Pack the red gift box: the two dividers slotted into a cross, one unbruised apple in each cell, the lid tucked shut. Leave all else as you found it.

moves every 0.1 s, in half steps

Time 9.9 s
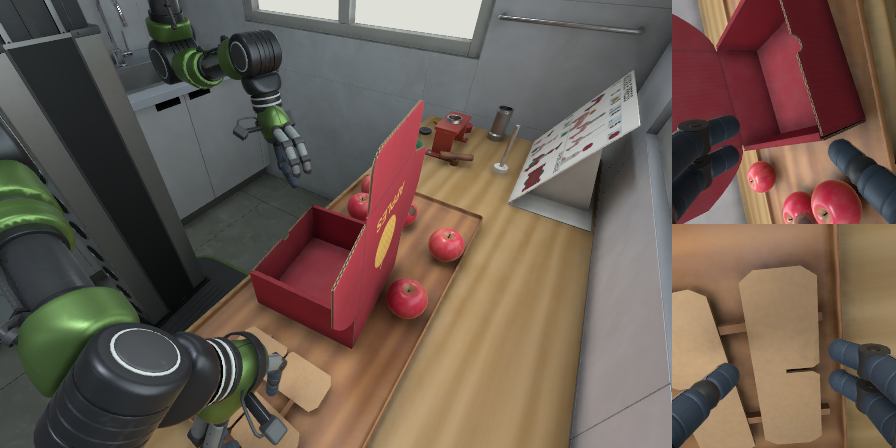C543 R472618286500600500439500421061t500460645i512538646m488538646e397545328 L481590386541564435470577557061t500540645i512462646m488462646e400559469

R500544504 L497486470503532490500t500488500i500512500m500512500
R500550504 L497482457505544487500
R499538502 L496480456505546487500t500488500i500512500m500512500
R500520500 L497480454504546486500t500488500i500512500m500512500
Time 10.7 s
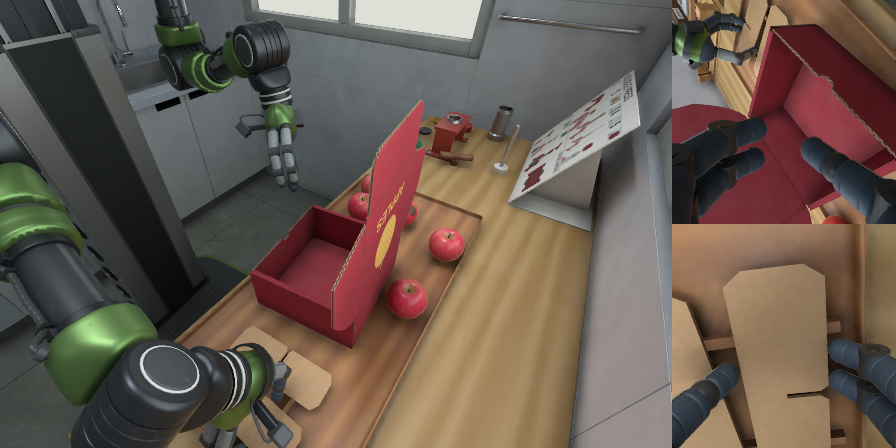C543 R473627287500600500438500421061t500460645i512538646m488538646e399543327 L479584372515564424512575565024t500520645i512480646m488480646e409560461

R503500506 L497480454505548487500t500495498i500504499m500504499
R499504502 L497480454503548488500t500500501i500501500m500501500
R497508498 L497478454503546488500t500497499i500502499m500502499
R495506497 L497478454503546488500t500500501i500501501m500501501
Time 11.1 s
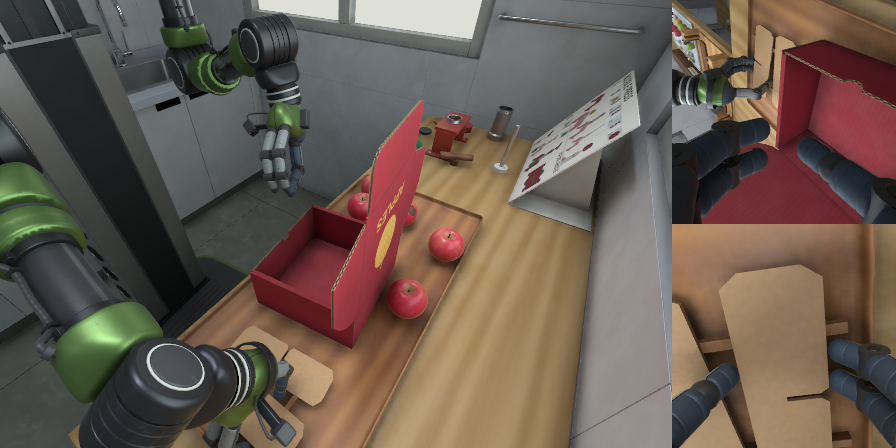C543 R473627288500600500438500421061t500460645i512538646m488538646e400543327 L479581363498565424536571560019t500518645i512482646m488482646e416560454

L496478456504544486500t500498499i500501500m500501500
L497486470503530490500t500495498i500504499m500504499
Lt500499500i500501500m500501500
L498498499t500497500i500502500m500502500
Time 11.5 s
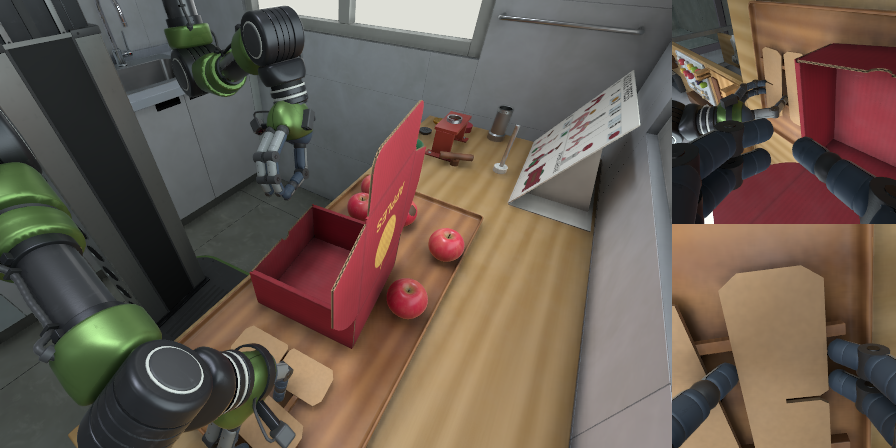C543 R473628287500600500438500421061t500460645i512538646m488538646e400543327 L478579357487567427552567553013t500514644i512485646m488484646e421559448

Rt500504500i500496500m500496500 Lt500503502i500500501m500500501
Rt500505500i500495500m500495500 Lt500499500i500501500m500501500
Lt500503501i500499501m500499501
Rt500501500i500500501m500500501
Rt500504500i500498500m500497500
Rt500508499i500495499m500495499
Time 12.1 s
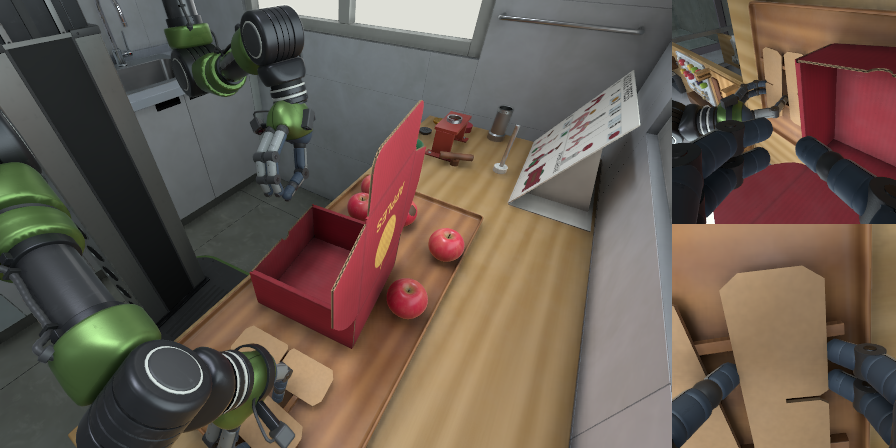C543 R473628287500600500438500421056t500463645i512536646m488536646e400543327 L478578357487567427552567553017t500517646i512483647m488483647e421559448

Rt500511498i500492499m500492499
hold
Rt500511498i500492499m500491499
Rt500510499
R498496503i500491499
R499470506502500497500
R501442514504498493500
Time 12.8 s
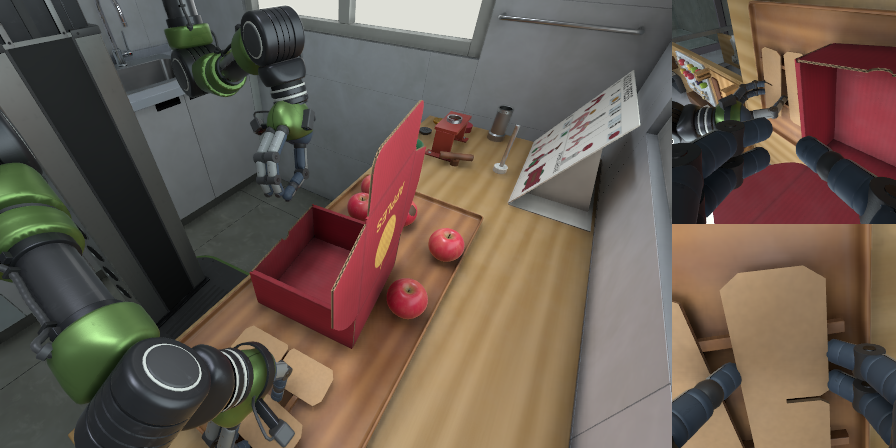C543 R473625288501600500438501421055t500463645i512535646m488536646e399544327 L478578357487567427552567553017t500517646i512483647m488483647e421559448

R506422538511494485500
R512422563519488476500
R518428584524486467500
R521432591526484464500
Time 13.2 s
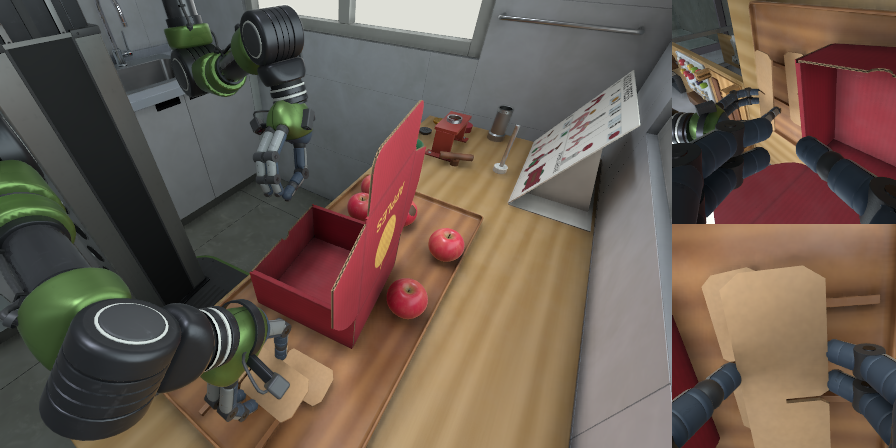C543 R476612298515598511445517418055t500463645i512535646m488536646e393549333 L478578357487567427552567553017t500517646i512483647m488483647e421559448

R522434594528484463500
R522434594528484463500
R521436595528484463500
R521436595528484463500
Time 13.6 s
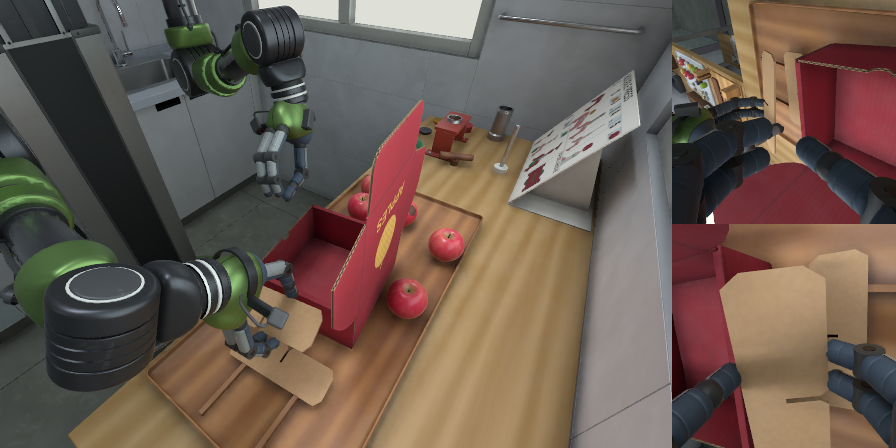C543 R480601315534590528459541419055t500463645i512535646m488536646e387553338 L478578357487567427552567553017t500517646i512483647m488483647e421559448

R521436595528484463500
R522436594528484463500
R523436592527484462500
R520440588526484464500
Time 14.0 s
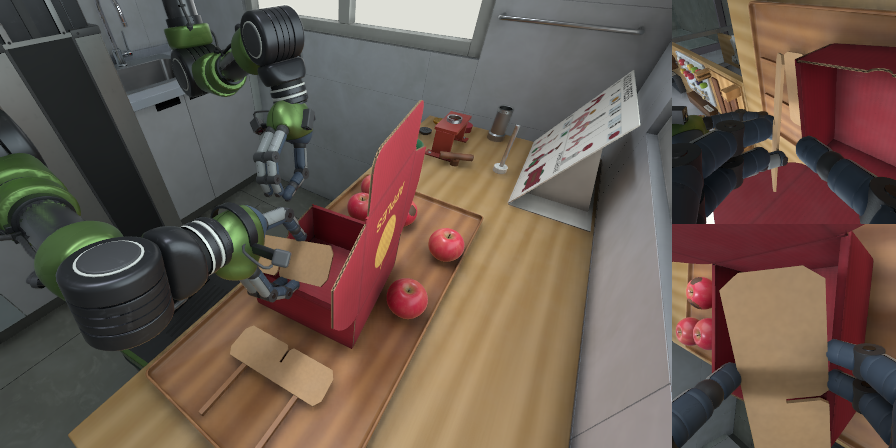C543 R485589332548575546478561424055t500463645i512535646m488536646e384555343 L478578357487567427552567553017t500517646i512483647m488483647e421559448

R513458561519488476500
R506478534510494487500
hold
R499498502
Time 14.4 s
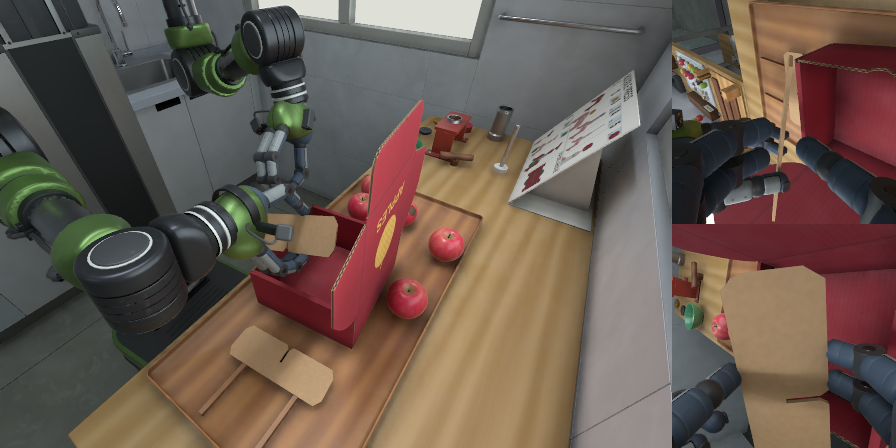C543 R486585338552567552487567427055t500463645i512535646m488536646e383555345 L478578357487567427552567553017t500517646i512483647m488483647e421559448

hold
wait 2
L494514487499502497500
L491530472
L488540461498500496500
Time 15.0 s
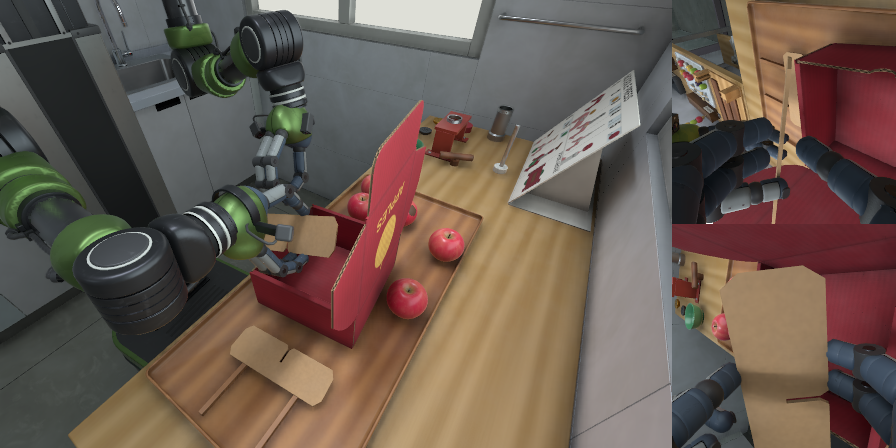C543 R486585338552567552486567427055t500463645i512535646m488536646e383555345 L477581355487567427553567552017t500517646i512483647m488483647e421559448

L490542457
L490540457
L492538458
L494526471
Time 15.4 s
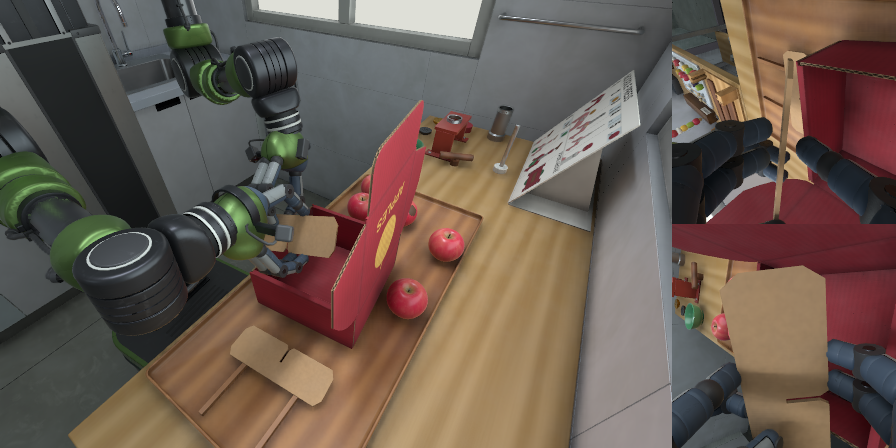C543 R486585337552567552486567427055t500463645i512535646m488536646e383555345 L476588348488567427553567552017t500517646i512483647m488483647e421559446

hold
hold
Lt500496500i500505500m500505500
Lt500495500i500506500m500506500
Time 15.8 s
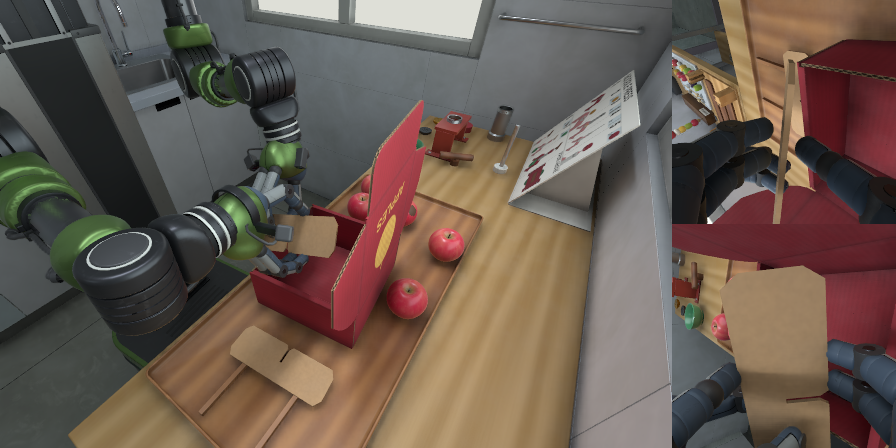C543 R486585338552567552486567427055t500463645i512535646m488536646e383555345 L476590346488567426553567552013t500515646i512485647m488485647e422558445

Lt500495500i500506500m500506500
Lt500495500i500506500m500506500
Lt500495500i500506500m500506500
Lt500495500i500506499m500506499
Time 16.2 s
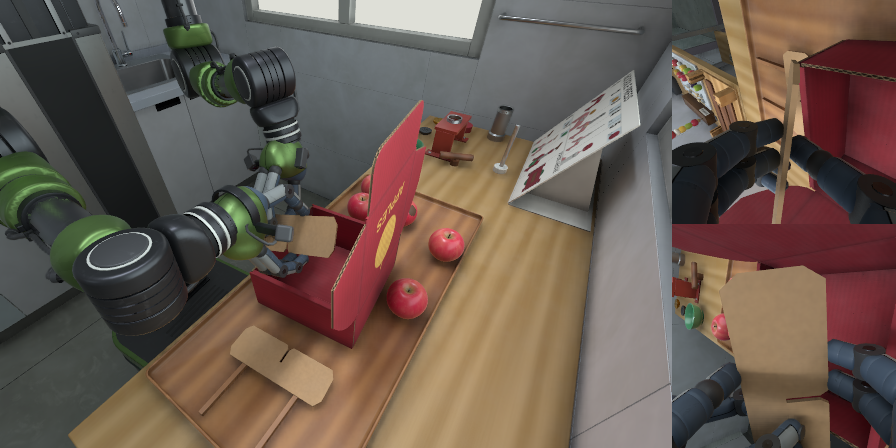C543 R486585337552567552486567427055t500463645i512535646m488536646e383555345 L476590346488567426553567552001t500510646i512492647m488492647e422558445

Li500502499m500502499
Lt500496498i500503498m500504498
Lt500493496i500506497m500506497
Lt500491495i500509496m500509496
Rt500508499i500494499m500494499
Rt500503500i500498500m500498500
Rt500499500i500501500m500501500
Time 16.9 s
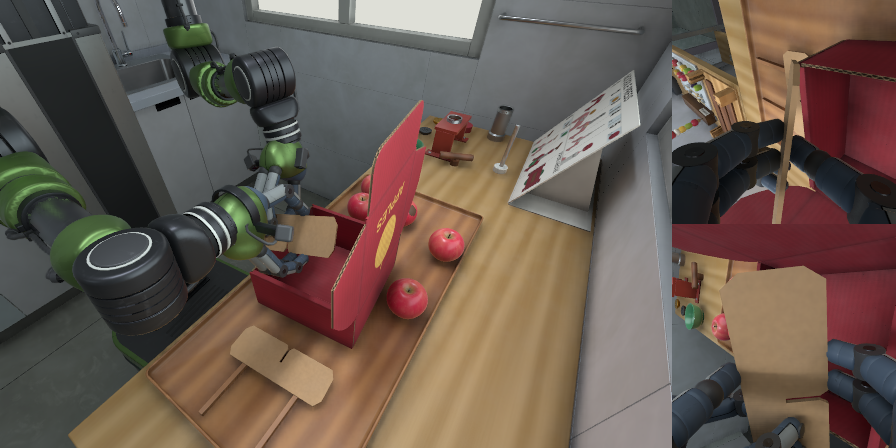C543 R486585338552567552486567427056t500462645i512536646m488536647e383555345 L476590346488567426553567552000t500508645i512493647m488493647e422558445

Rt500498500i500502500m500502500
Rt500497500i500503500m500503500
Rm500503500
Ri500502500
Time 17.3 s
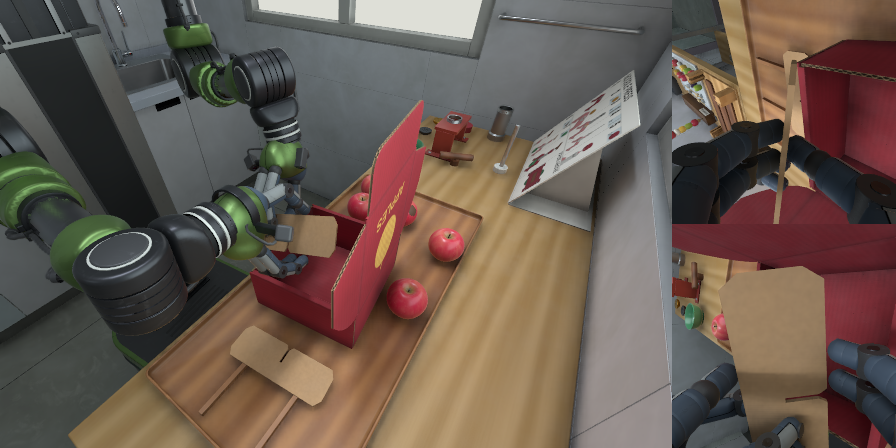C543 R486585337552567552486567427062t500459645i512538646m488539647e383555345 L476590346488567426553567552000t500508645i512493647m488493647e422558445

Ri500502500
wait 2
R496496500
R481478482
R466462459498502503500
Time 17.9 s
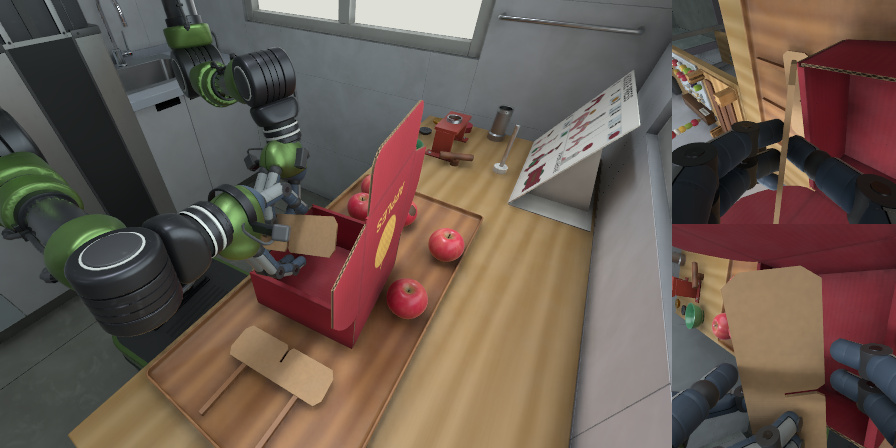C543 R485583336552567552486567427063t500459645i512540646m488539646e383555345 L476590346488567426553567552000t500508645i512493647m488493647e422558445

R468480433491504511500
R479514416482508519500 L499498502501502498500
R492548410475510527500 L506488506501514491500
R496562412471512530500 L513478510498526483500
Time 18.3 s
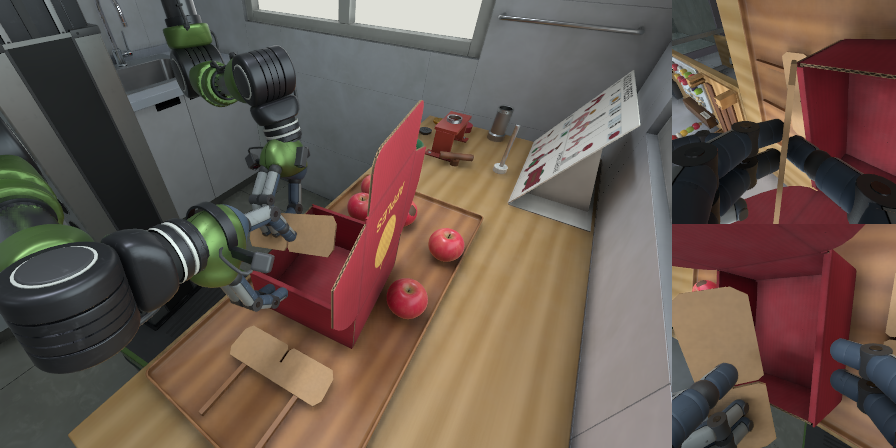C543 R481587321546578542475557421063t500459645i512540646m488540646e384554340 L476589346487567427557565550000t500508645i512493647m488493647e422558445

R492568426467512532500 L517470515498534476500
R487570439467512532500 L516468516499536474500
R481570457467514532500 L516466516499536474500
R478570471467514532500 L517466515499538474500
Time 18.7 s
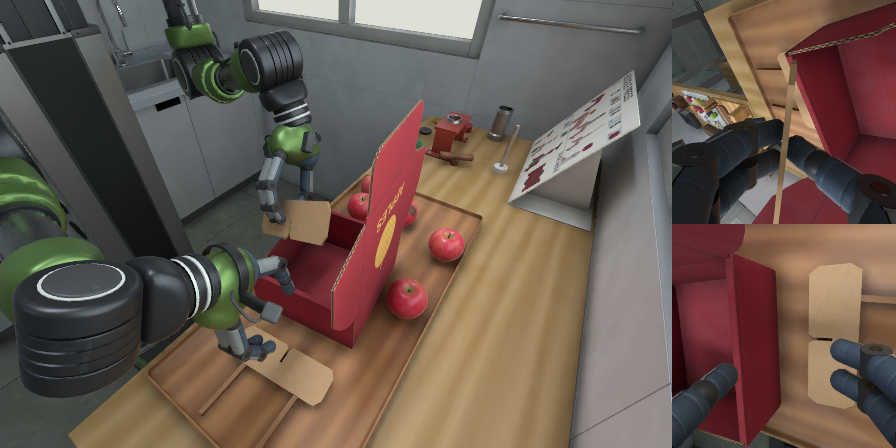C543 R479600310532592523460535415063t500459645i512540646m488540646e387552338 L479583348481569430576555535000t500508645i512493647m488493647e423558445

R472572488467514532500 L517466515497538473500
R468572502467512532500 L517466515497538473500
R464572518467512532500 L517466515496536475500
R461568528468512530500 L517468515498534476500
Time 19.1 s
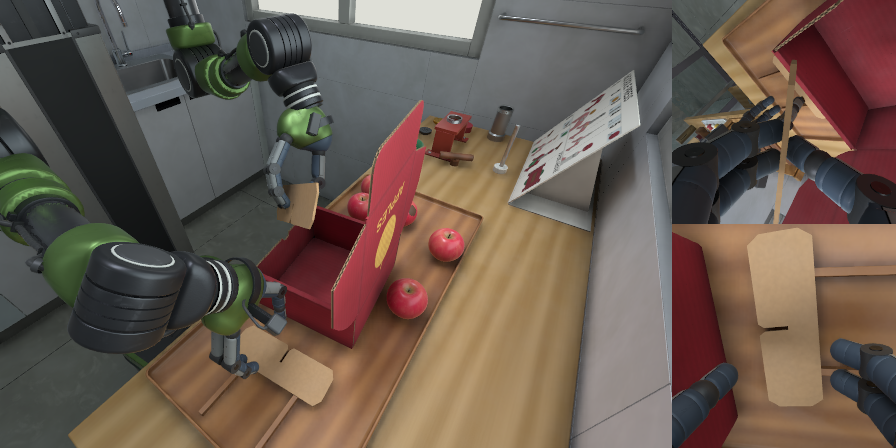C543 R474611309516598505450513414063t500459645i512540646m488540646e386554342 L482578350477571434588544517000t500508645i512493647m488493647e424558445

R470546524479510520500 L510478511498524483500
R483522513
R495504504
hold
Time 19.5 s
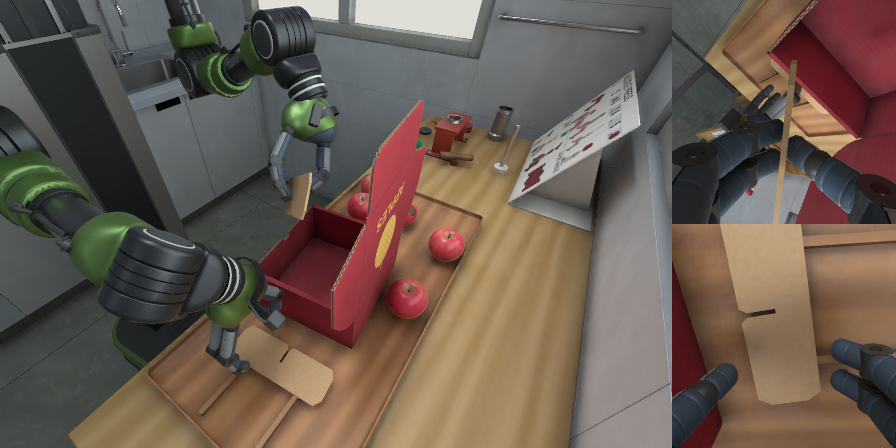C543 R470617312508600496446500416063t500459645i512540646m488540646e383555346 L483576352476573436592537508000t500508645i512493647m488493647e424558445

hold
R506510501499496502500 Lt500489495i500509496m500510496
R513522498499492502500 Lt500484492i500514494m500514494
R518530497499490502500 Lt500483491i500515493m500515493
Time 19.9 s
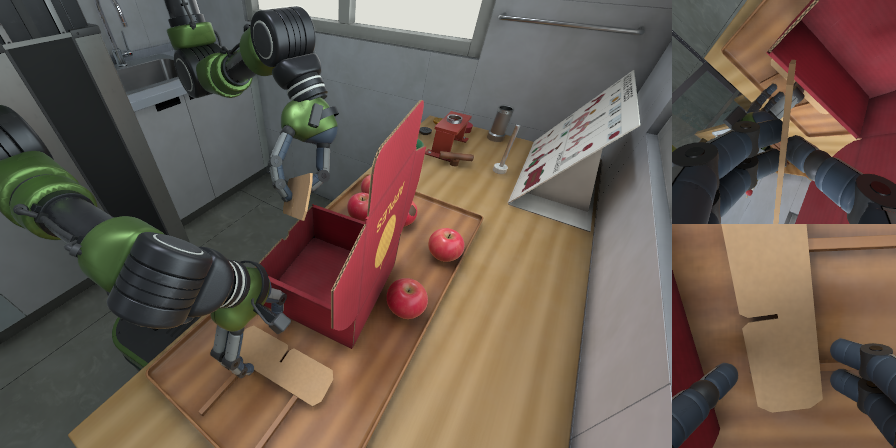C543 R471620312507600496448500414063t500459645i512540646m488540646e385555345 L483576352476573436592538508000t500508645i512493646m488493647e424558445

R519532495500490500500
R517530494 Lt500483491
R514528496
R508524498 L499498502
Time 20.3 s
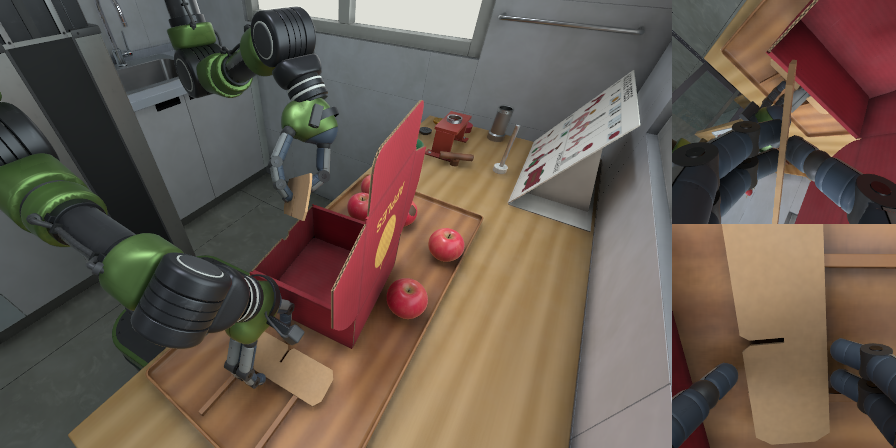C543 R474626311507600496451500413063t500459645i512540646m488540646e389553343 L483576352476573436592538508000t500508644i512493646m488493647e424558445

R503520499
R500512500
hold
hold
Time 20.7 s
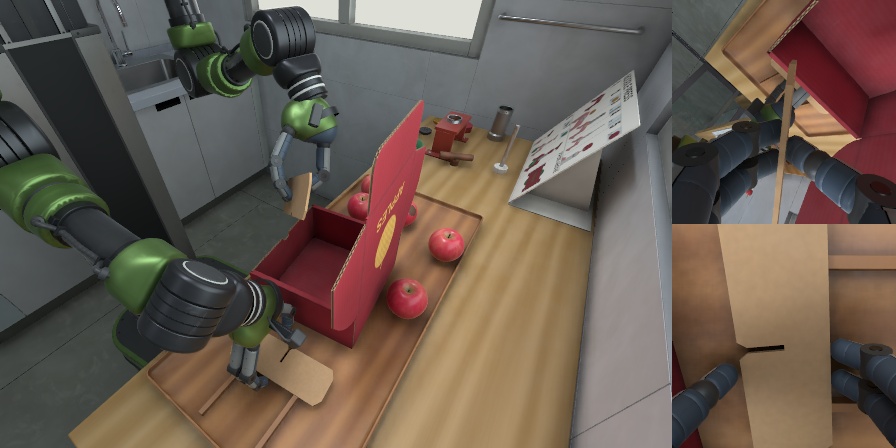C543 R475627310507600496451499413063t500459645i512540646m488540646e391552342 L483576352476573436592538508000t500508644i512493646m488493647e424558445

hold
Rt500504500i500496500m500496500
Rt500505500i500495500m500495500
Rt500505500
Rt500505500i500495500
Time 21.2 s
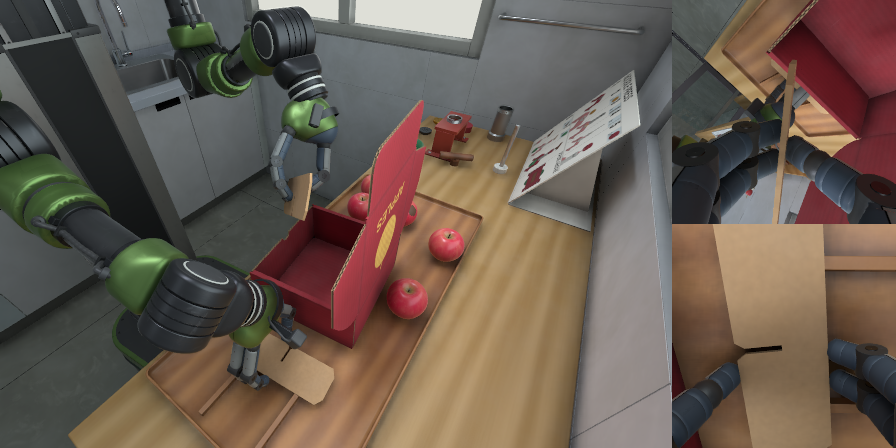C543 R475627310507600496451499413058t500462646i512537647m488538646e391552342 L483576352476573436592538508000t500508644i512493646m488493647e424558445

Rt500499500i500501500m500495501
Rt500499500
hold
Rm500495500
hold
Rt500501500m500499500
Rt500508499i500494500m500494500
Rt500516497i500488498m500488498
Rt500521495i500484497m500483497
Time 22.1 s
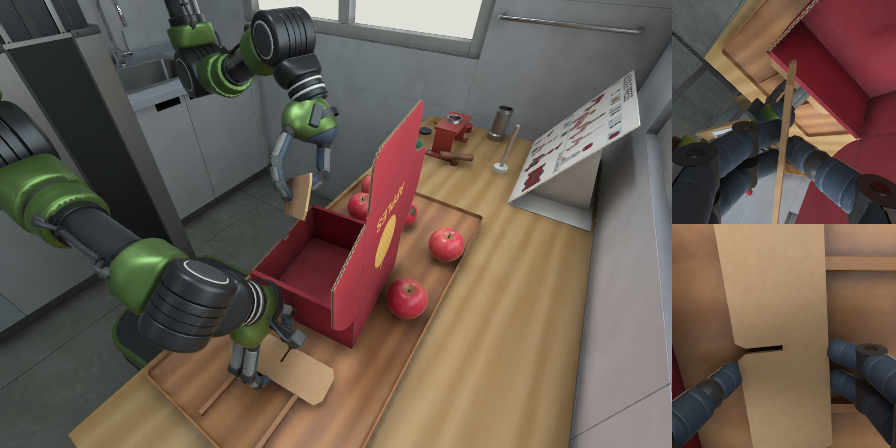C543 R475627310507600495451499413056t500464645i512537647m488537646e391552342 L483576352476573436592538508000t500508644i512493646m488493647e424558445

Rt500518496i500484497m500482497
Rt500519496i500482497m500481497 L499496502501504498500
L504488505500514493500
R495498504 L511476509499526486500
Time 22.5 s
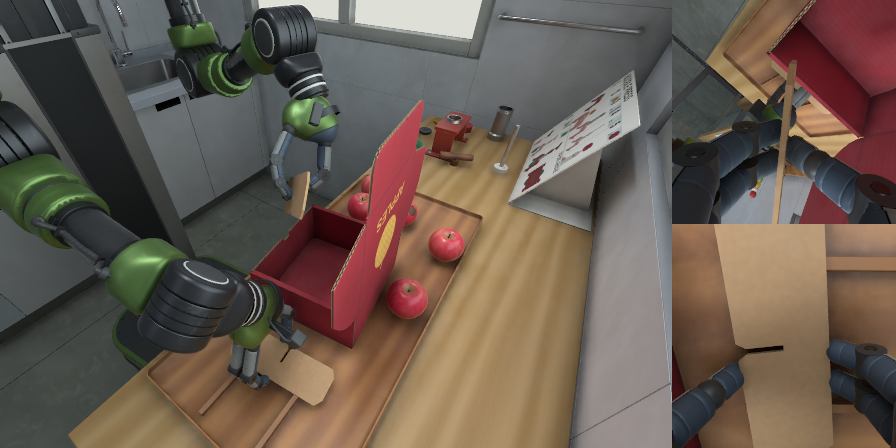C543 R475627310507600495451499413054t500465645i512536647m488537646e391552342 L483575352475573437593536505000t500508644i512493646m488493647e425558445

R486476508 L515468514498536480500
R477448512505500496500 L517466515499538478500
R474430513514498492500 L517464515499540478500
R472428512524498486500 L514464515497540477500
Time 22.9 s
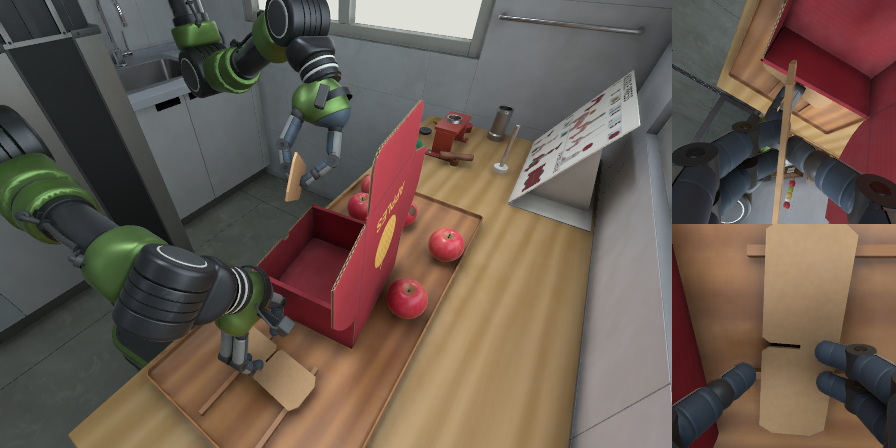C543 R472619312510600500452505412030t500478643i512525645m488524645e386554344 L487569354470576443595523481000t500508644i512493646m488493647e428557443

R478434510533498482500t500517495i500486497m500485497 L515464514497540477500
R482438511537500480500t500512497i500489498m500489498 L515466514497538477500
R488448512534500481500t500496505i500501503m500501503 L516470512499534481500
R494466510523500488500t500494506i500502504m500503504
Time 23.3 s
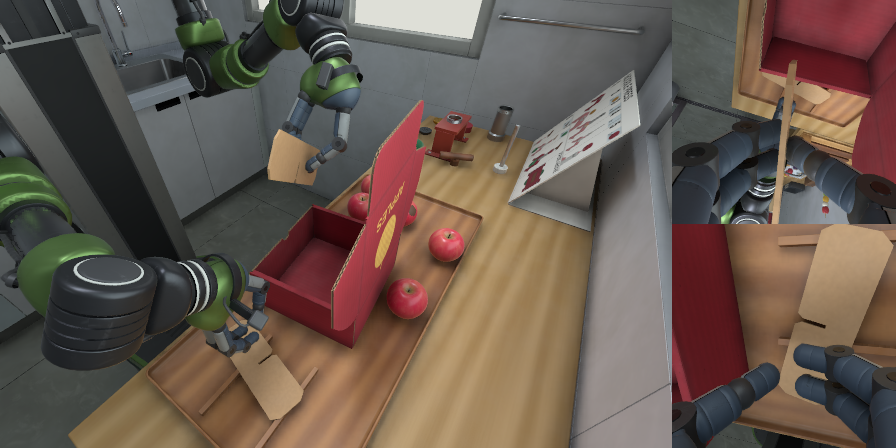C543 R469609314521596520454528416013t500486643i512516645m488516644e382555343 L490564356468580449591511460000t500508644i512493646m488493647e432556442

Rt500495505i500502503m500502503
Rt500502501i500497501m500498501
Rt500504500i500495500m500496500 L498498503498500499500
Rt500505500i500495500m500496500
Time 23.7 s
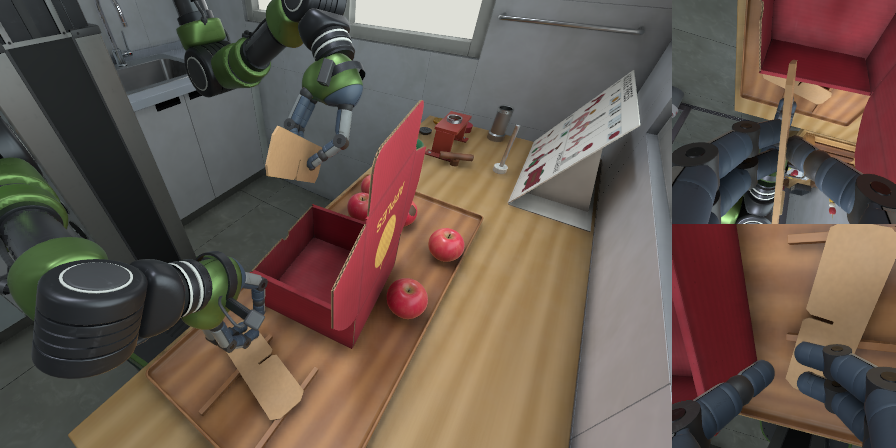C543 R469608315522595523455531416013t500485645i512515647m488515646e382555342 L490563357468580449590510458000t500508644i512493646m488493647e433556441

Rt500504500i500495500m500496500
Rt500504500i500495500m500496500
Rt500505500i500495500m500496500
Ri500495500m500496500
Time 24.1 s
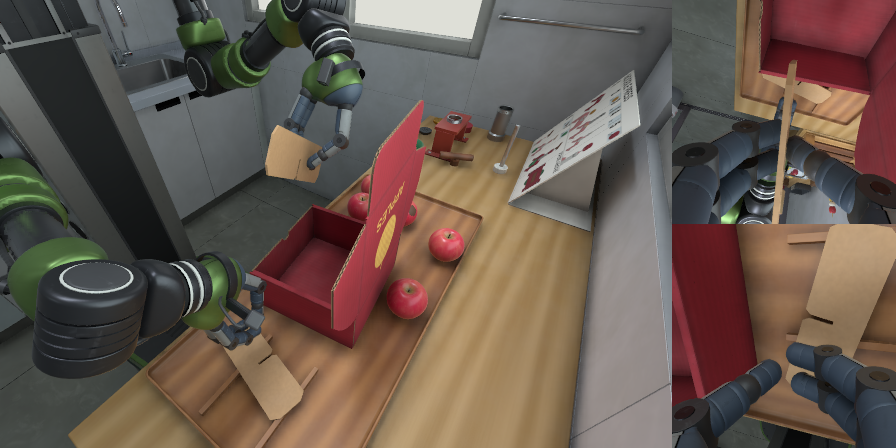C543 R469608315522595523455531416003t500490645i512510647m488511646e382555342 L490563357468580449590510458000t500508644i512493646m488493647e432556442

Rt500505500i500495500m500495500
R498500499499502502500t500490500i500509500m500507500
R502506492494508506500t500481500i500518500m500517500
R505512487491514511500t500473500i500525500m500525500
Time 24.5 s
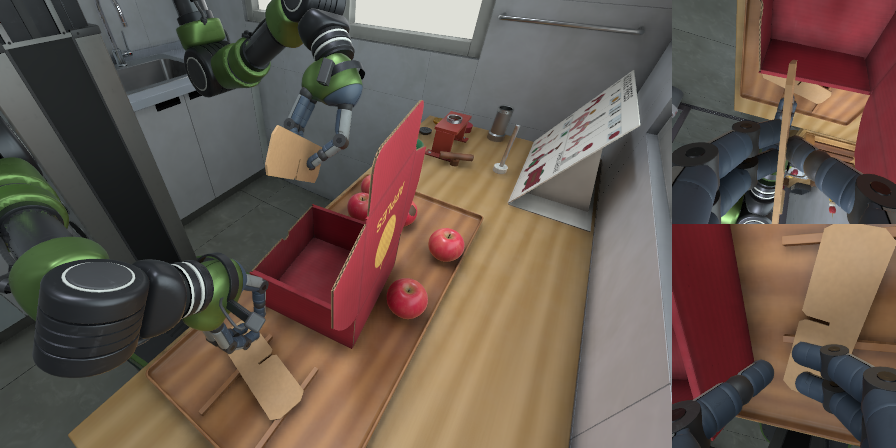C543 R469609314520596521452528417021t500480646i512518647m488519647e382555342 L490563357468580449590510458000t500508644i512493646m488493647e432556442

R507516483490518513500t500475500i500525500m500525500
R507516481489520515500
R507516481489520515500
R507516481489518515500
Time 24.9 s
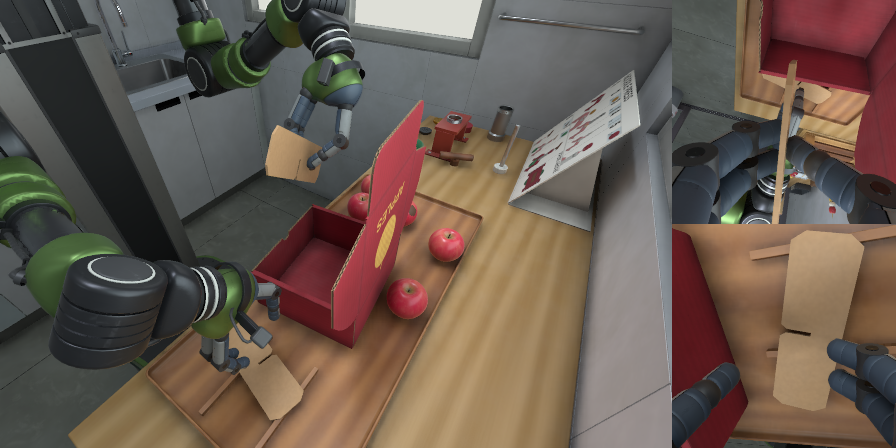C543 R470612310514598513440519422061t500460646i512538647m488539646e384555342 L490563357468580449590510458000t500508644i512493646m488493647e432556442

R507516481487518514500i500502500
R507516481487518514500 Lt500484492m500516492
R506516482487518514500
R506516482489518515500
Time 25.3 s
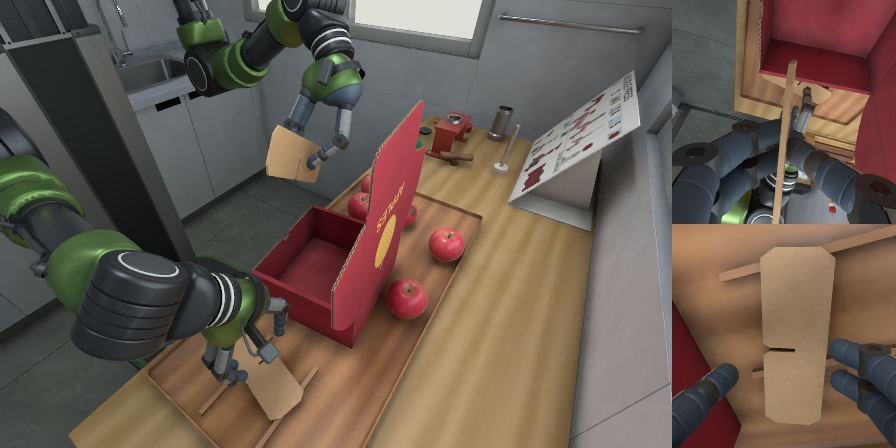C543 R472615306506600505431508428063t500460646i512539647m488539646e386554342 L490563357468580449590510458000t500508645i512493646m488494646e432556442

R507516481489518515500
R507514483491516511500
R503508490494510506500
hold
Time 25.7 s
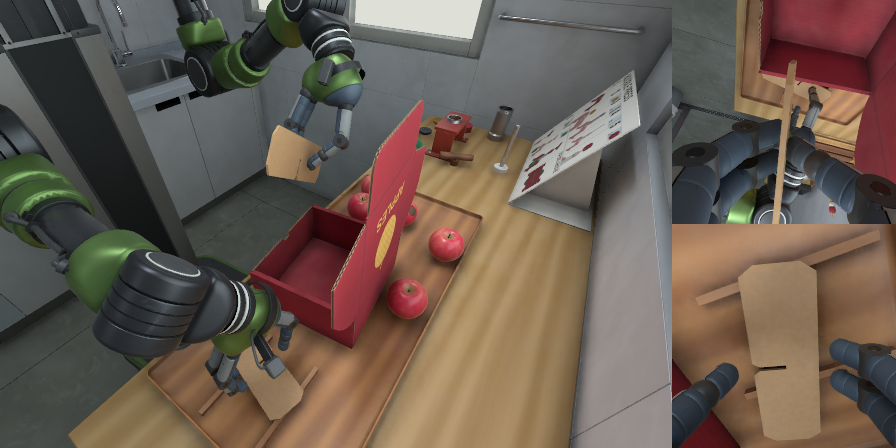C543 R473618304500600500425500434063t500460646i512539647m488539646e389553341 L490563357468580449590510458000t500508645i512493646m488494646e432556442

hold
hold
R499522502
R499546502
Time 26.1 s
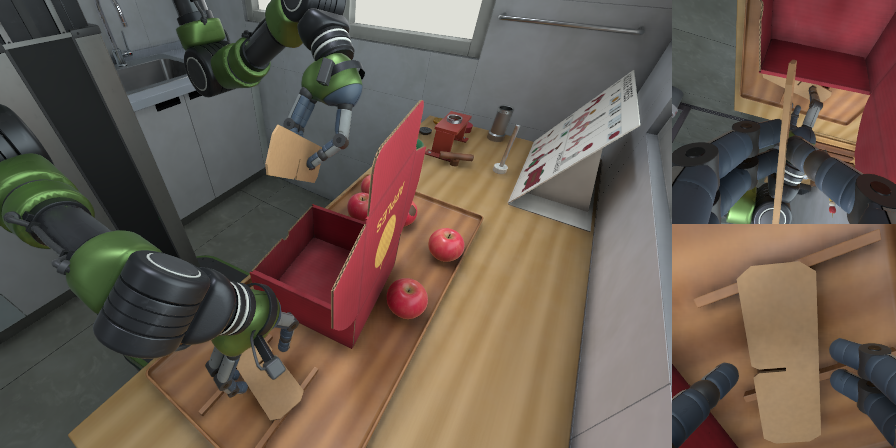C543 R473620304500600500425500434063t500460646i512539647m488539646e388553341 L490563357468580449590510458000t500508645i512493646m488494646e432556442

R498552503
R499540502
R499528502
R499520502
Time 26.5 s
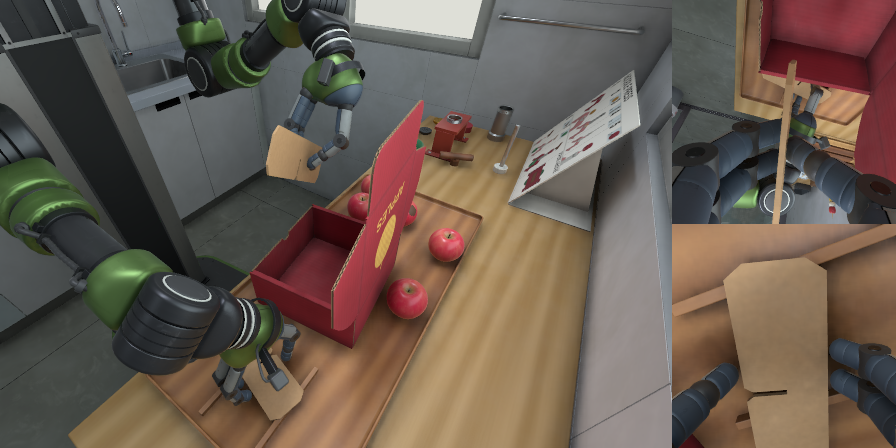C543 R473627304500600500425500434063t500460646i512539647m488539646e390552340 L490563357468580449590510458000t500508645i512493646m488494646e432556442

R499512502
hold
hold
R497504501500500500500
Rt500504500i500496500m500496500
